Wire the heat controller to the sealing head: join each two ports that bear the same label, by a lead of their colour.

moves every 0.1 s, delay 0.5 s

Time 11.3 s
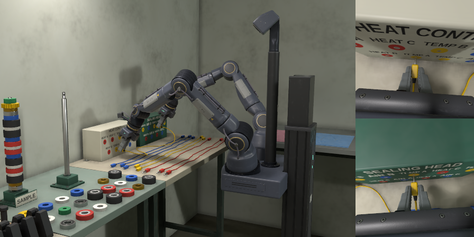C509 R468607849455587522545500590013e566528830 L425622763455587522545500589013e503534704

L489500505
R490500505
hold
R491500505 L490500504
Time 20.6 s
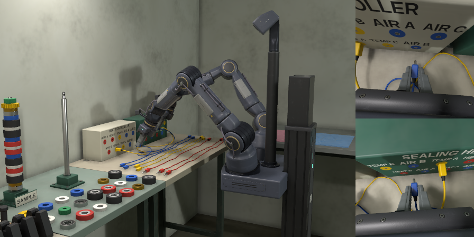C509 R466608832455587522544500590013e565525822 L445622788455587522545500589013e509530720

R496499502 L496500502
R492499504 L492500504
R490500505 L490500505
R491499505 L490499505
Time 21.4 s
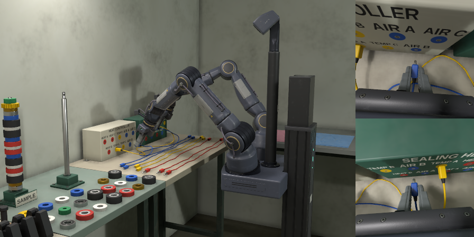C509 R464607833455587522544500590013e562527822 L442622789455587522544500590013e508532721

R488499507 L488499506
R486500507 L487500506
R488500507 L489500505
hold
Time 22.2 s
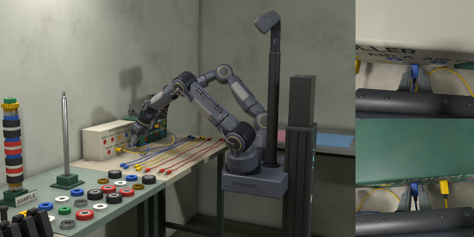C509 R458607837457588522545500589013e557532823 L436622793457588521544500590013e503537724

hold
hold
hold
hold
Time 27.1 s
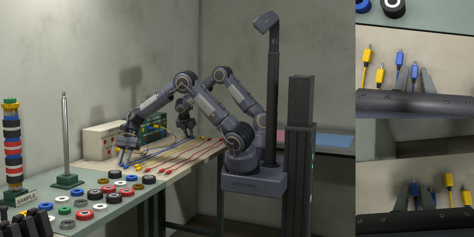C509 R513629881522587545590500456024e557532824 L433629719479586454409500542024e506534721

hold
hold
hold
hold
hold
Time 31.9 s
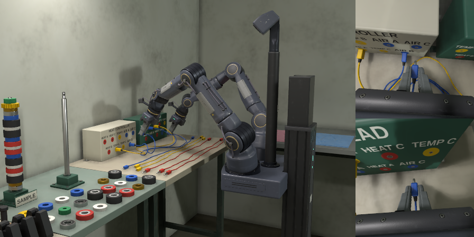C509 R483622867455587522545501589013e574529840 L448608795455586522544500590013e513527721

R491499505 L490500504
R490499505 L490499504500500500500
R488499506501500501500 L489499505
R486499506 L486499506
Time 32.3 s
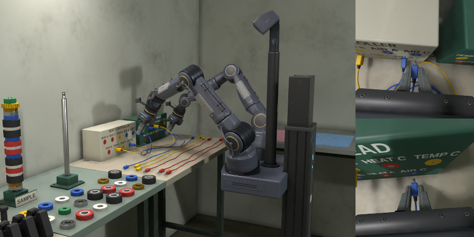C509 R479621869456587522544500590013e571532842 L443608798455586522544500590013e511530724

hold
R490499504 L491500504
hold
hold
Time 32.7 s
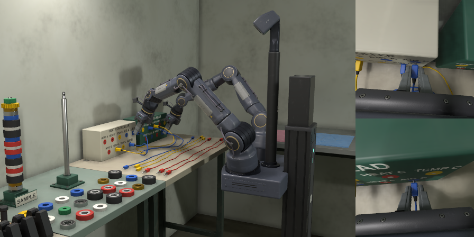C509 R476621871457588521544500590013e569535843 L440608799456587521544501590013e508533726

R496499501 L497499501
R501499499 L502499499
R502499498 L503499499
hold
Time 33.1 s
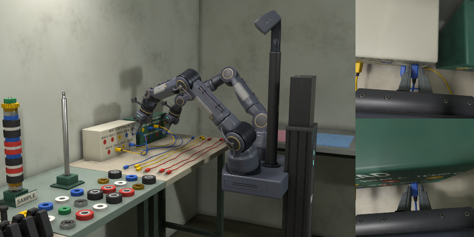C509 R475621871458588521545500589013e568536843 L439608800457588521544501590013e507534727

hold
hold
hold
R501498498
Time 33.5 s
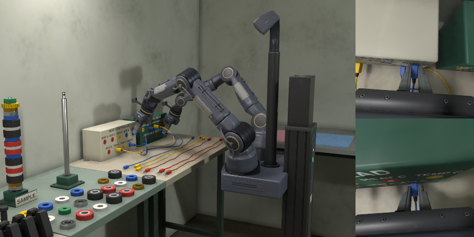C509 R475621871456587522545500590013e569534842 L439608800455587522544500590013e508532726

R502498497
hold
hold
R502498497500499500510 L502499499500500500510
R501498497500499500504 L501499499500500500504
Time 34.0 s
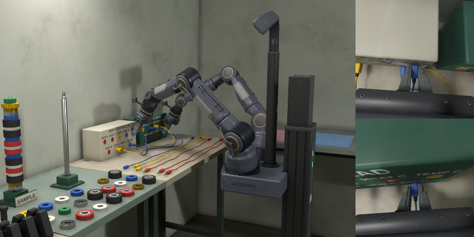C509 R475622871456587522545500589013e569534842 L439608800455587522544501590013e509532726

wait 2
L501498499
R502498499 L502497498
R510493495500501500500 L510493494500499500500
R521487490500504500500 L520488488500497500500
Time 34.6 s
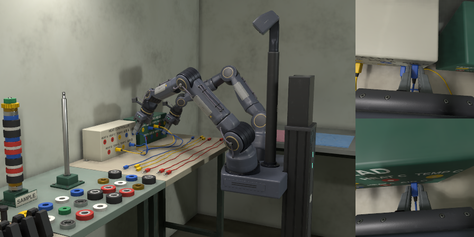C509 R475621871456587522544500590019e569534842 L439608800455586522544501590013e509532726

R529485488500511500500 L523487475500489500500
R532488490500519500500e513480478 L520491464500481500500
R527493495500524500500e505485479 L508500455500476500500
R523498501500527500500 L498507449500473500500
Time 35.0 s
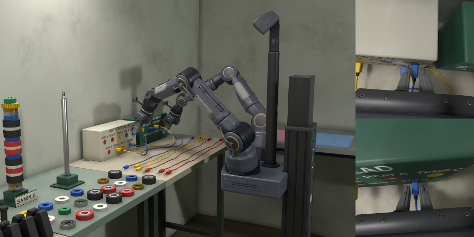C509 R477620870456587522545500590017e571532841 L441606799455587521543501590017e510530725

R520501504500527500500 L492510447500473500500
R520501504500527500507 L492510447500473500507e501498493
R521500504500527500500 L492510447500473500500
R521500503500527500500 L492510446500473500500
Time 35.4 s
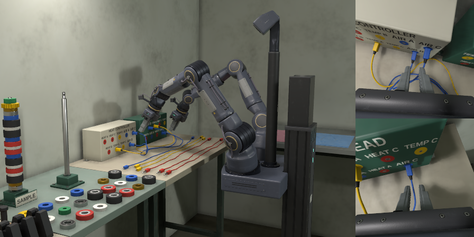C509 R491615866464587535570500572017e577523832 L448604781450586507514500599017e519522719

R521501503500527500500 L493510447500473500500
R521501503500527500500 L493509447500473500500
R521501504500528500500 L492510446500472500500
R521501504500527500500 L492510446500472500500
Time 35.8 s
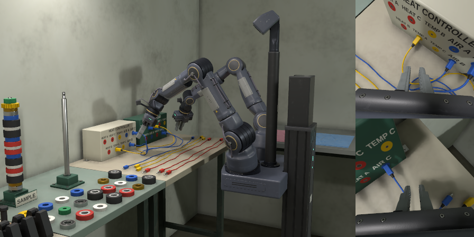C509 R498616868479587545590500543017e574521825 L445608761451586489478500598017e521521716

R520501504500526499500 L493509449500474500500
R519500503500524499500 L494509453500476500500
R516502502501521500500 L495509460499479500500
R514505502501518500500 L496510467499482500500
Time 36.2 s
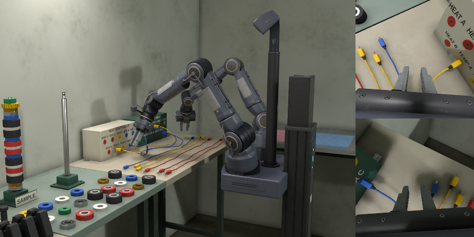C509 R507616870499587550600500503024e570522821 L442613738460587470440500580024e519521715

R511509501500513500500 L498511478500487500500
R509510501500508500500 L500511487500492500500
R506507501500504500500 L501507495500496500500
L501502498
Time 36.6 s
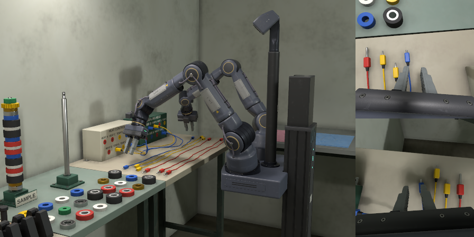C509 R515617872517586547594500466024e566523820 L439617717474587457415500553024e515524714

hold
hold
hold
hold
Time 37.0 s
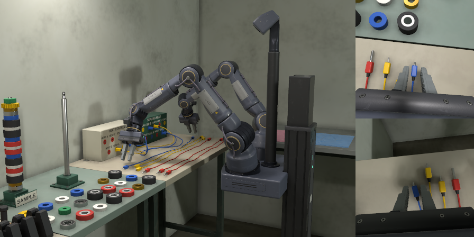C509 R519621872524586544588500453024e563525820 L438622710480587454409501540024e511527715

R500499500
R499500501 L501499501
R500500501
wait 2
R500502498500494501500 L501502499500501501500
R500505497500488501500 L500506499
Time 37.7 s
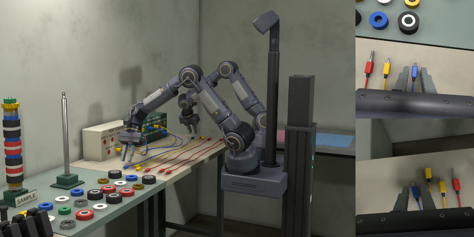C509 R518621872524586544589500453024e563525820 L438622710480587454409501541024e511527715

R501509496500487500500 L501509499501501501500
R500512497500488500500 L500512499
R500512498500492501500 L501513499500501500500
R501511499 L501511500
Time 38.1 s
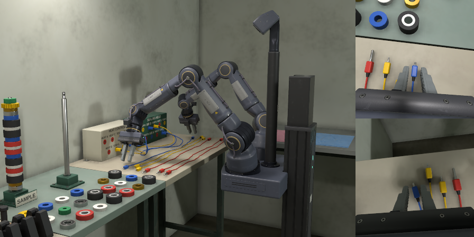C509 R518622872522586545590500457024e564525820 L438622710479586454409500541024e511527715

R501506500 L501506500
hold
hold
R501499500500500500476 L501499500500500500476
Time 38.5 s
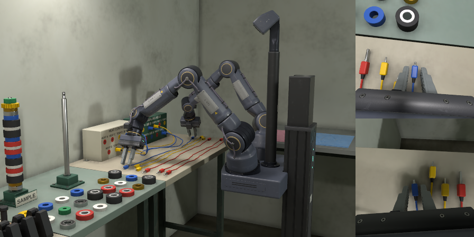C509 R518627871513587548596501472024e565524820 L438627710478587455409499542024e510529716

hold
hold
hold
hold
R501500499
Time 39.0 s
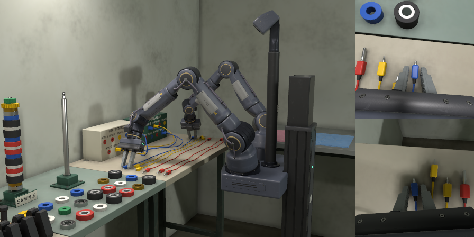C509 R518628871513587548596501473024e564525820 L438629710478587455409500543024e509529716

hold
hold
R499488498499496500500 L501488504500505500500
R497477495499491500500 L502476509500510500500
R491472489500484500500 L504473521500518500500e516486488
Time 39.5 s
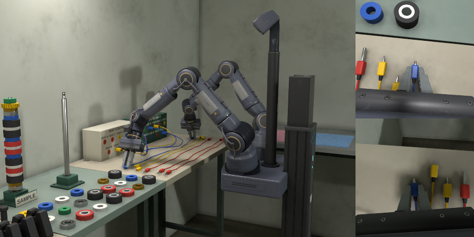C509 R518628871513587548596501473013e564525820 L438629710478587455409500543013e509529716

R484474483501478500500 L505476534500525500500
R478477477501474500500 L505481545500530500500
R476480474500474500500 L506485549500531500500
R473481471500473500500 L507487552500531500500
R474482472500474500500 L507488551500530500500
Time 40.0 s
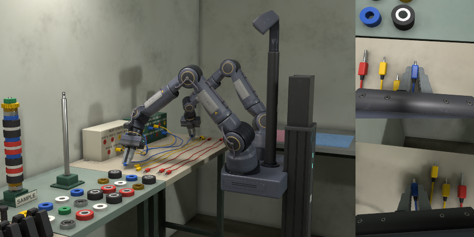C509 R517622870509587549598500482013e570521819 L438623713474587457415500552013e514525713

R474481472500474500500 L507488551500530500500
R474482472500473500500 L506487553500531500500
R474484472500473501500 L506488551501531500500
R473486471500473501500 L507488552501531500500
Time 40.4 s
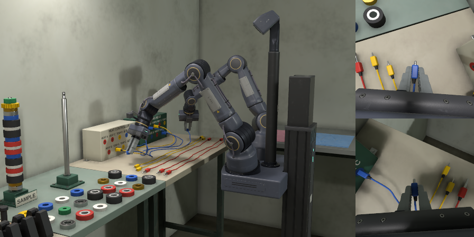C509 R507613859490587549598500520013e577517818 L440615733458587473446500584013e520521711

R471491472500473500500 L506488551500531501500
R471499476500475500500 L504490547500529500500
R470516487500481500500 L500495534500522500500
R471531500500488500500 L496500519500513500500
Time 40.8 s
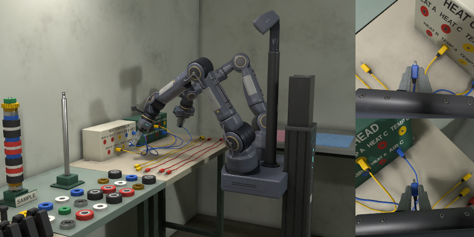C509 R495605847471587541582500557013e581516819 L443610756450587494489500599013e521520711

R476535507499493500500 L495503510500507500500
R482531508500496501500e476519511 L496504504500504500500
R488523507500498501500e481515508 L497502501501503501500
R492516505500499501500e486511504 L498501500
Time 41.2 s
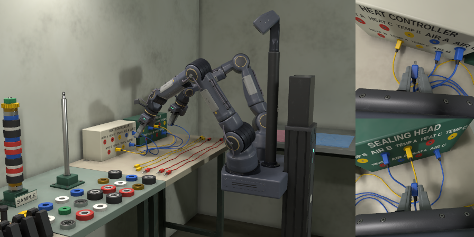C509 R482603836458586527554500584013e576519822 L444606777453587517533500594013e517523712

R496508502 L499500500
R499503501500500500500
hold
hold
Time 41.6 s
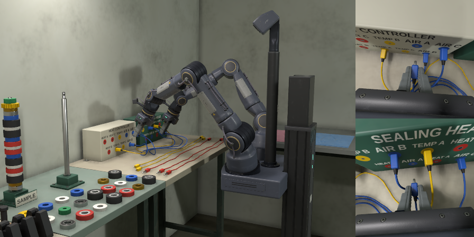C509 R472618838455587523545500589013e565527825 L442607781455586522543500590013e514525712

R497499502 L497500502499500499500
R492499504 L492500504
R490500505 L490500505
R490499505 L491499505
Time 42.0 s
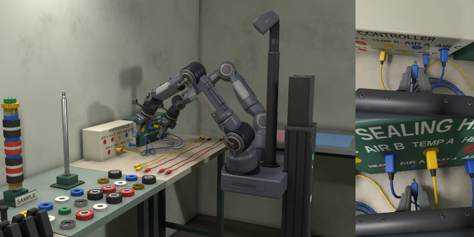C509 R470621839455586522545500589013e563528826 L441607781454586522544500590013e513525712

R491499506 L491499506
R491500505 L490499506
R490499505 L491500505
R490498505 L491499504
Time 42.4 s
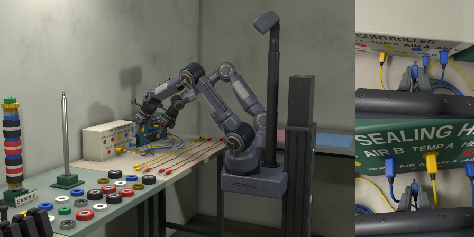C509 R467621840455587522545501589013e561530827 L439608782455587521544500590013e511527714

R488499507 L489499505
R487499507501500501500 L487499506
R490499506 L489500505
hold
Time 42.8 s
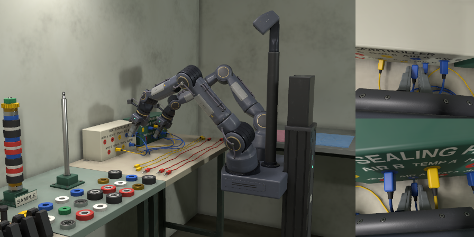C509 R463621843455587522545500589013e558533828 L434608785455587522544500590013e508530716

hold
R497499502 L497500501
R502499499 L502500499
R503499498 L503500499
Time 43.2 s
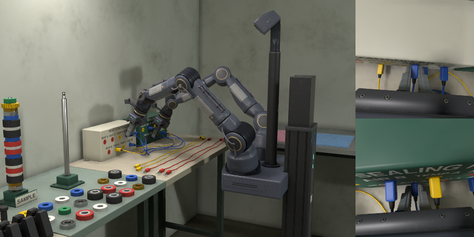C509 R461621843457588522545500589013e556535829 L432608786457588521544500590013e506532718

hold
R502498499 L502499499
hold
hold
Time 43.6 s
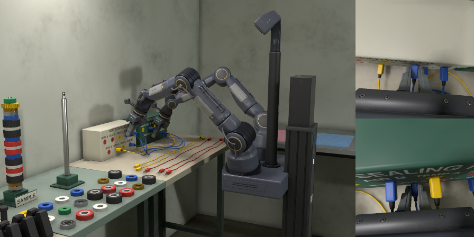C509 R461621843456587522545500589013e557534828 L432608786456587521544500590013e507531717

R501498499500499500510 L501499500500500500510
R501498499500499500504 L501499500500500499504
hold
R501498499
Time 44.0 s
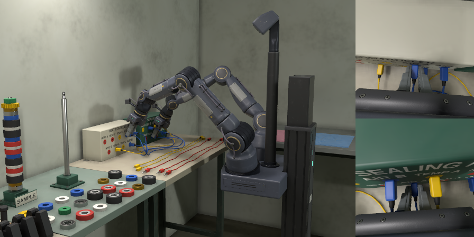C509 R461621843455587522545500589013e557533828 L432608786455587522544500590013e508531717

hold
R502497500 L501499499
R507489497 L506495496
R514478493500501500500 L513491493
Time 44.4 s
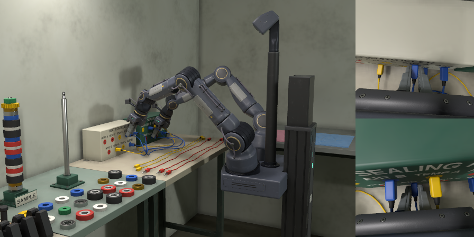C509 R461621843455587522544500590019e557533828 L432608786456587522544500590023e508531717

R521466490500503500500 L518488491500498501500
R526460490500507500500 L521488488500494501500e514487491
R534462497500514500500 L521492478500486500500
R539474508500521500500 L516498467500478500500
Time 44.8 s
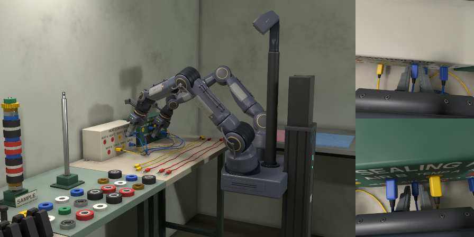C509 R462620843455587522544500590017e559532828 L433608786456587522544500590017e508530716

R543486519500527500500 L511505459500473500500
R543499526500529500507 L507509455500470500507
R543507529500530499500 L505512452500469500500
R542511528500530499500 L505511453499470500500
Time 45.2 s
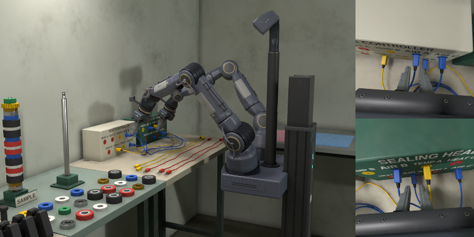C509 R471605839457586525551500586017e571522823 L441603781454587519538500593017e515524712

R543515528500531500500 L505512452499469500500
R542517527500531500500 L505511452500469500500
R542517528500531500500 L505511452500469500500
R541516527500530500500e495504505 L506511454500470500500
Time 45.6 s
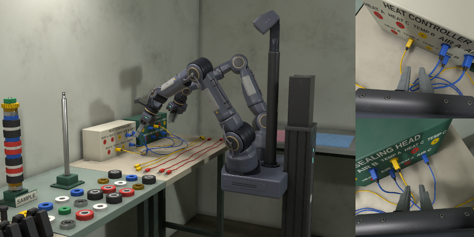C509 R492602850472587542584500555017e579517820 L445607760450587496492500600017e522520711

R540516526500528500500e494505507 L505511455500471500500
R538516525500527500500e492506507 L505511457500472500500
R532515520500523500500 L504510464500476500500
R526514516501520500500 L504510470500480500500
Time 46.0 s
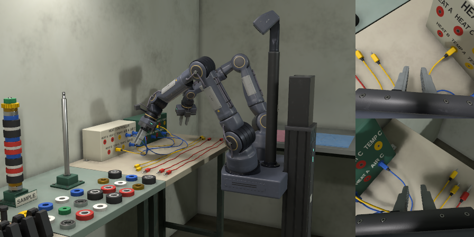C509 R508608861492587549599500516024e579517819 L447611742456587476452500588024e523519712

R518514510501514500500 L503512480500486500500
R511513506500509500500 L502512488499491500500
R506508503 L502508495
L501502498500499500500
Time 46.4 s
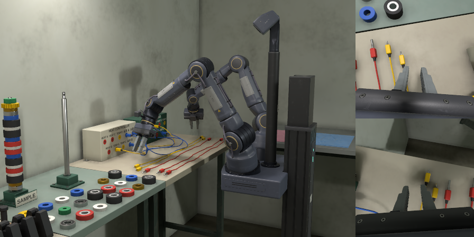C509 R524615873512587548597500475024e576519822 L449616723470587460420500560024e521520712

L501499499
hold
R500500500 L501501500
R500507499500501499500 L501508500501501500500
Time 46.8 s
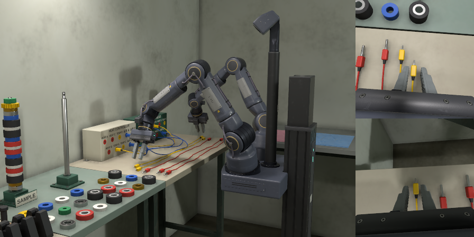C509 R531621877521587545590500456024e573521823 L450621715479586454410501543024e518522714

R500515499 L500514500
R500516500500501500500 L500516500500501500500
R501513500 L501513500
R502507499 L502507500
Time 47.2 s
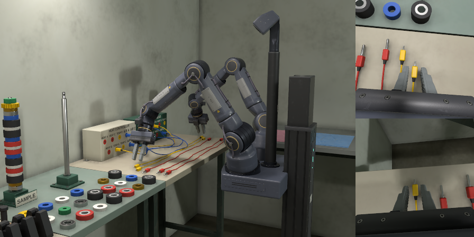C509 R531622877521587545590500457024e573521823 L450622715479586454410501543024e518522714

hold
hold
R500499500500500500476 L501499500500500501476
hold
